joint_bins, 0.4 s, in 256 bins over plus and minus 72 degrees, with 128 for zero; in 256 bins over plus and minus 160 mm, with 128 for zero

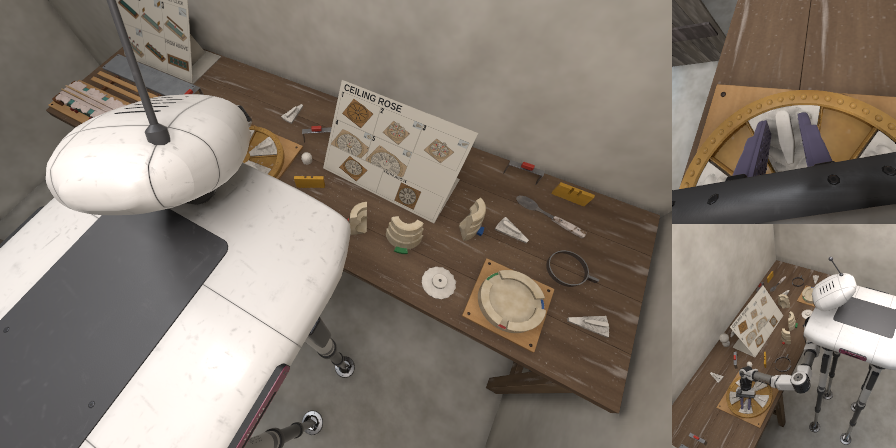R joints -104 100 108 110 124 89 -119, 480 507 55, -21 63 -75, 95 32 0, 32. Torso joints 652. Base. Camera 62 -311 965, 36 29 -89, 50 -86 -7

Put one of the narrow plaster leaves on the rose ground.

126 132 123 130 123 130 131 74 128 128 128 128
